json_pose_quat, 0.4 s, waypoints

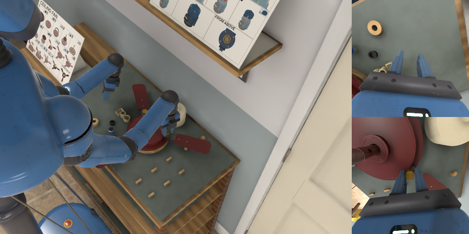R 591 -54 898, 0 0 -100, 99 -15 0, 25. L 506 312 888, -24 15 -96, 54 84 -1, 38. Base. Camera -131 -797 2284, 45 44 -78, 75 -66 6
{"right": {"position": [0.591, -0.054, 0.898], "rotation": [0.001, 0.758, 0.652, 0.001], "gripper": 0.025}, "left": {"position": [0.506, 0.312, 0.888], "rotation": [0.138, -0.281, -0.949, -0.038], "gripper": 0.038}, "base": [0.000, 0.000, 0.000]}

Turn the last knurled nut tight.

{"right": {"position": [0.590, -0.055, 0.897], "rotation": [0.001, 0.961, 0.278, 0.000], "gripper": 0.035}}
